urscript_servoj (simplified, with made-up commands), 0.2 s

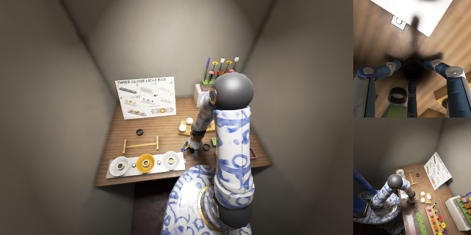R joints -21 32 0 136 -2 11 7, 349 112 24, 0 0 -100, 96 27 0, 50, tips 0 -33 146, 29 16 146, -29 17 146. Torso joints 578. Base. Camera 14 164 777, 61 11 -79, 17 -98 0
servoj([-0.3709, 0.5626, 0.0016, 2.3813, -0.0280, 0.1960, 0.1242])
rq_move(165)
set_thumb([0.000, -0.033, 0.146])
set_index([0.029, 0.016, 0.146])
set_middle([-0.029, 0.017, 0.146])
set_torso([0.578])
set_base([0.000, 0.000, 0.0000])

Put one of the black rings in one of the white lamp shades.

servoj([-0.3712, 0.5683, 0.0013, 2.3809, -0.0280, 0.1884, 0.1243])
rq_move(199)
set_thumb([0.000, -0.028, 0.147])
set_index([0.024, 0.014, 0.146])
set_middle([-0.024, 0.014, 0.146])
set_base([0.000, 0.000, -0.0002])
